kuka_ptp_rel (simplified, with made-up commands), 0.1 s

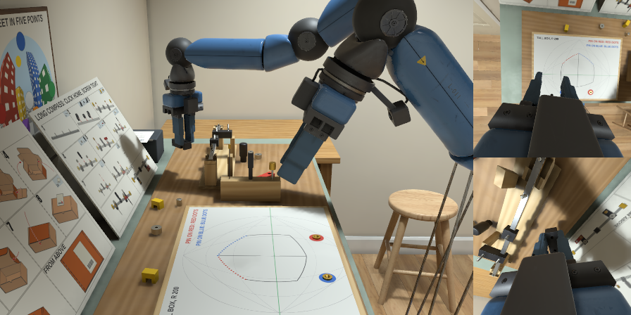R joints 13 46 44 0 -90 -146, 669 -349 112, 0 0 -100, 73 68 0, 23. L joints 10 -4 142 9 -110 -12, 434 243 249, 47 -6 -88, -14 -99 0, 40. Torso joints 797. Base. Camera 487 875 475, 3 -95 -32, -100 -3 -1

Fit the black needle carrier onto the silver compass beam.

R: PTP_REL {A1 -0.03, A2 -0.68, A3 2.42, A4 -0.01, A5 -1.77, A6 3.40}
R: GRIP(0.0)
L: PTP_REL {A1 -0.03, A2 0.04, A3 -0.05, A4 -0.02, A5 0.00, A6 0.02}
